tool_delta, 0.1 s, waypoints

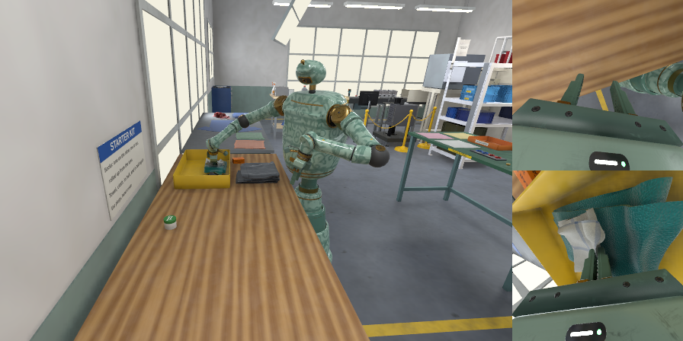R -279 657 1841, -5 82 57, 6 57 -82, 4. L 199 519 1232, -24 96 13, 45 -1 89, 50. Base. Camera 1518, 1 36 93, 100 -2 0

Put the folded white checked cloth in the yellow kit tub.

R500504503500500500497 L500500500500500500501 B500500500
